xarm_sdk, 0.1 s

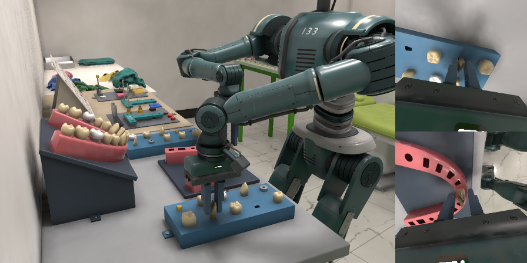R 336 -6 80, 0 1 -100, -98 -19 0, 28. L 524 282 63, 1 -1 -100, 100 0 0, 15. Base. Camera 799 886 469, -35 -88 -33, -92 38 -2
right.set_servo_cartesian([336.1, -6.3, 80.0, -179.9, 0.5, -79.0])
right.set_gripper_position(218)
left.set_servo_cartesian([523.8, 282.2, 63.3, 179.7, 0.5, 90.3])
left.set_gripper_position(117)
base.move(0.0, 0.0, 0.0)

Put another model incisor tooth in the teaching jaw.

right.set_servo_cartesian([344.1, -12.6, 100.0, -180.2, 0.1, -79.5])
left.set_servo_cartesian([521.2, 279.1, 90.3, 180.2, 0.3, 89.3])
left.set_gripper_position(78)
